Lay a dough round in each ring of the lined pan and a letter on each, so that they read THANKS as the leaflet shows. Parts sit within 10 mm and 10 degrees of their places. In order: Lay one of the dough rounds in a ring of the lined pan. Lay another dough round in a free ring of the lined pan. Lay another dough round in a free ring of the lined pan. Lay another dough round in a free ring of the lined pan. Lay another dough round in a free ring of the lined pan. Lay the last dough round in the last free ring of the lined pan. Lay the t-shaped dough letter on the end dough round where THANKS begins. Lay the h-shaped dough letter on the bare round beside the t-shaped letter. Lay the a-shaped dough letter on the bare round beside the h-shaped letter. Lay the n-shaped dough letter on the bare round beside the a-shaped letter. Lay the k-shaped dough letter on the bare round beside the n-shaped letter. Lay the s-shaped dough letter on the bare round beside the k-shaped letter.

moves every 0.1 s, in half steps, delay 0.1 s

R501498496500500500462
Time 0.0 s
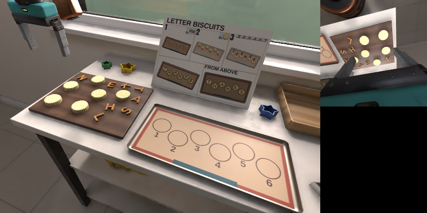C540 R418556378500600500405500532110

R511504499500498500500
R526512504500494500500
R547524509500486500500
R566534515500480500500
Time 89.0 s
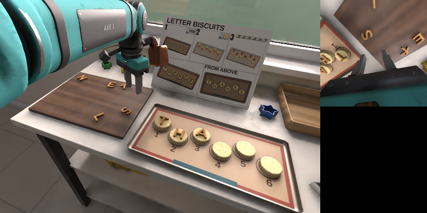C540 R477589381500600500429500571045

R372498582
R372500582
R373498580501498503500
R373498580
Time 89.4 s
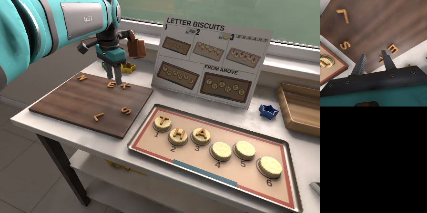C540 R458589394501600500429501570045

R373500580
R373502580
R375508581
R378512578502498501500
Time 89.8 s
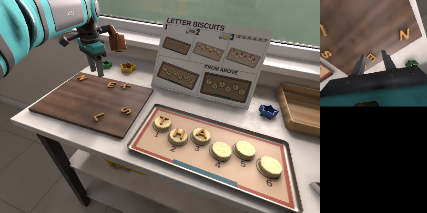C540 R438589407500600500428500570045

R390520571
R407526560
R430532547
R450532530
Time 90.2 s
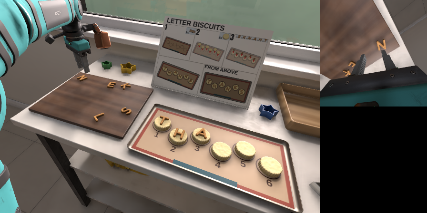C540 R421593419501600500428500569045

R472524516
hold
hold
hold
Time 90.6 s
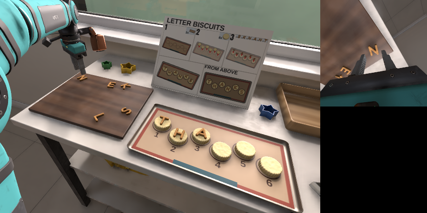C540 R416597422500600500428500569045

hold
R501520498500498500500
R500540500
R500552500
R500544500
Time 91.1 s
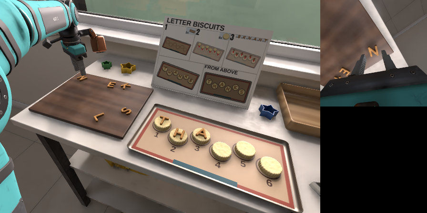C540 R416598422500600500427500569045

R501526496
hold
hold
R501498498500500500480
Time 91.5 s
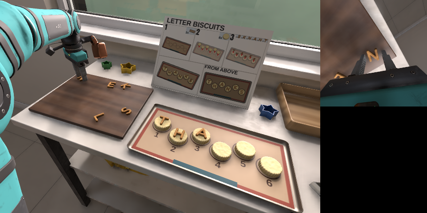C540 R416606422500600500427500568045

R501498498
hold
hold
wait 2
R501478498
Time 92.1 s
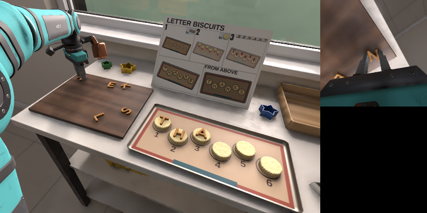C540 R416606422500600500427500569029

R504458495
R514436488
R528428480500498500500
R536436474
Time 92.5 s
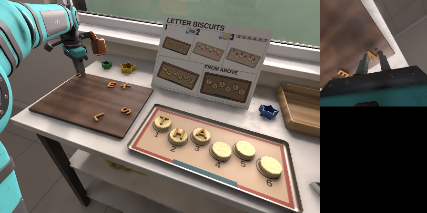C540 R416600421500600500427500568029

R538452475
R527470482500498500500
R516484489
hold
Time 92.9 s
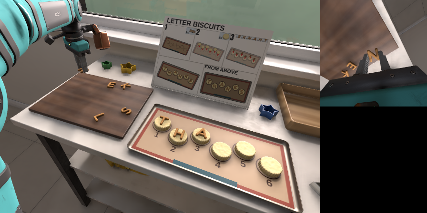C540 R422593418500600500426500568029

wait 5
R503496497
hold
hold
R518490485
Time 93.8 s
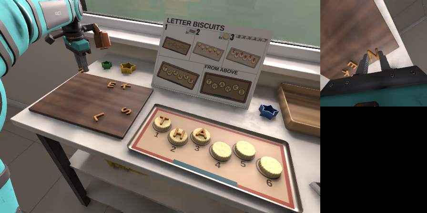C540 R422593418500600500426500567029

R537484472500498500500
R566480454500494500500
R587480440500492500500
R605484429500492500500
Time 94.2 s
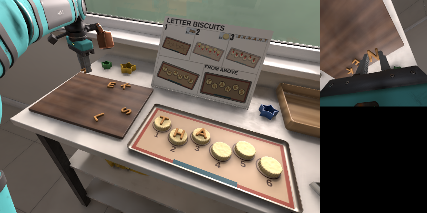C540 R426591415500600500425500567029

R615488420500492500500
R623492414500492500500
R625494413500490500500
R626496411500490500500
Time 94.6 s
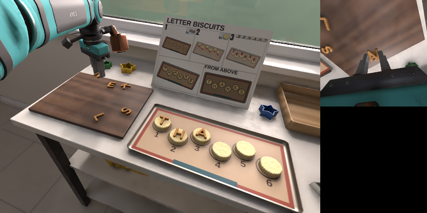C540 R445589402499600500422499563029

R626498411501490498500
R626498411501490498500
R626498411499490497500
R625498413499490497500
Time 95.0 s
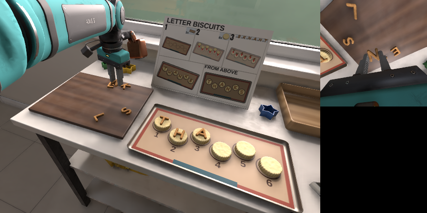C540 R465589388499600501419499558029

R625498413498492499500
R625498413500492500500
R628496411500492500500
R628498411501490498500
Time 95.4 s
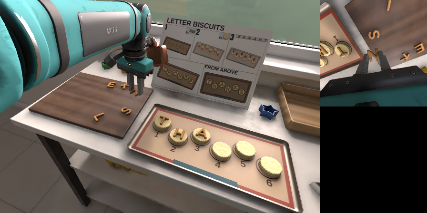C540 R484590374499600500416499554029

R626498411499490497500
R625498413499490497500
R625498413499490497500
R625498413501492498500
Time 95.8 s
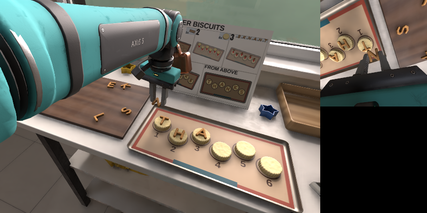C540 R504589361499600500413499550029

R626498411501492498500
R625498413499492497500
R625500413499490497500
R620504415499490497500
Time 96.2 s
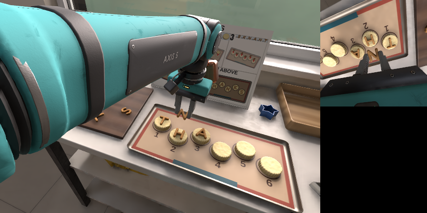C540 R521590349499600501411499546029

R615508420498490499500
R604514427498490499500
R593522436498492499500
R574534448499492497500
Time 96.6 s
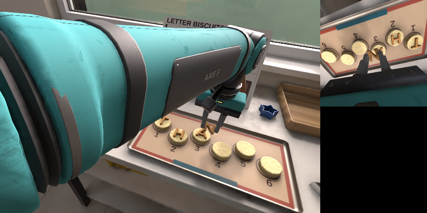C540 R541591335499600500409499541029

R557544460501494498500
R533552475
R517550487
R504544495
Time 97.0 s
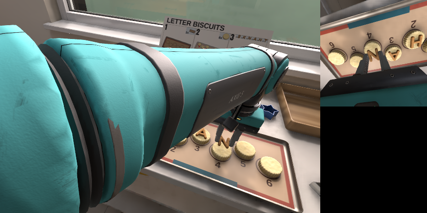C540 R550597329499600500408499538029

R499534497500500500515
R498520499500500500513
hold
hold
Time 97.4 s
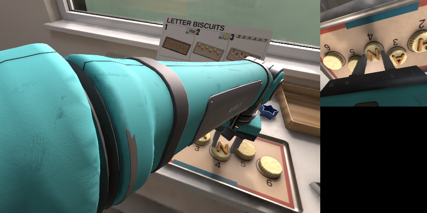C540 R551604329499600500408499538042

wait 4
R496498501
hold
hold
R496498499
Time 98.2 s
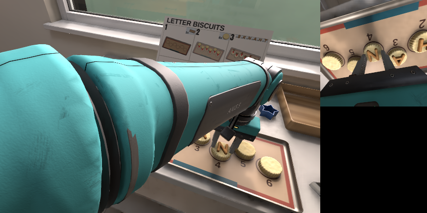C540 R550604329499600500408499538042

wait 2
R496478499
R495456503
R480434515500496500500
R465426531500492500511
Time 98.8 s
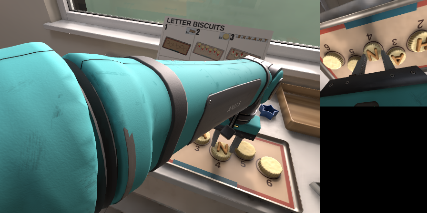C540 R550602329499600500408499538042

R440432554500482500500
R419448573500474500500
R404466588500468500500
R395480594500466500500
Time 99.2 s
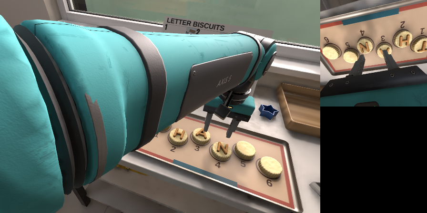C540 R543592336500600500405500531053

R394488598500466500500
R392494597502466501500
R392496597502464501500
R392496597502464501500
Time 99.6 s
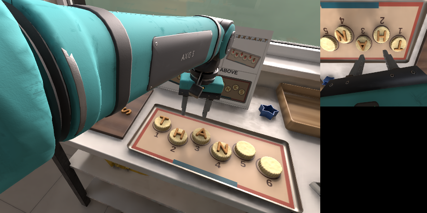C540 R527590351500600499401500513053

R392498597502464501500
R394500598501464503500
R394500598501466503500
R394498598501466503500
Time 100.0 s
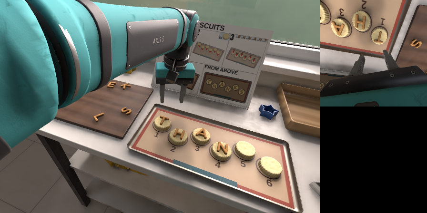C540 R511589366500600500400500494053

R394498598500466500500
R394498598502464501500
R394502598502464501500
R394504598501464503500
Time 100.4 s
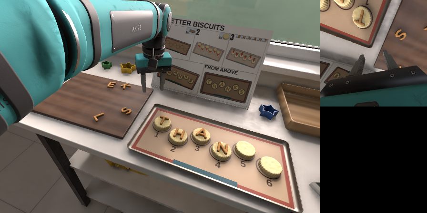C540 R495589382500600500403500475053

R395510596501464503500
R398514593499464502500
R409520584500464500500
R422526571500466500500
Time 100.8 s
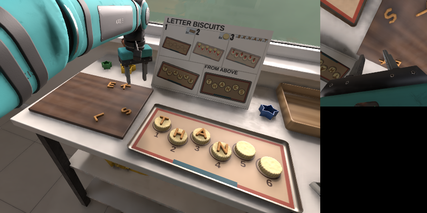C540 R479591397500600500410500457053

R443532553502470501500
R459532535501476503500
R479522520
R489512509
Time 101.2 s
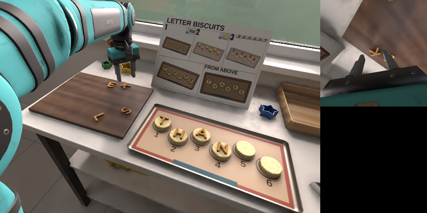C540 R468595407500600500419500442053

hold
hold
hold
hold
hold
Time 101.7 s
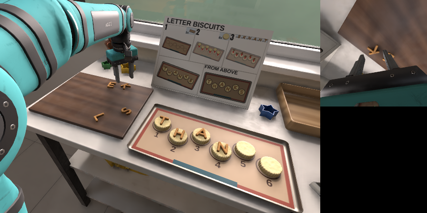C540 R467597409500600500420499440053

R503498497
hold
hold
R503496497
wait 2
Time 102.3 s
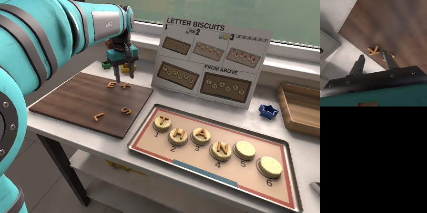C540 R467597408500600500420499440053

hold
hold
R501520498500498500500
R499542496500496500500
R499554496
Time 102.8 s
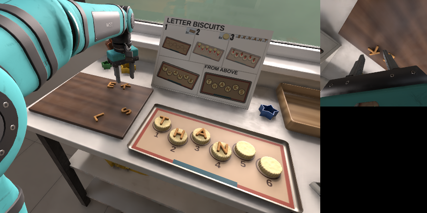C540 R467598408500600500421499439053

R499546497
R501528498
hold
hold
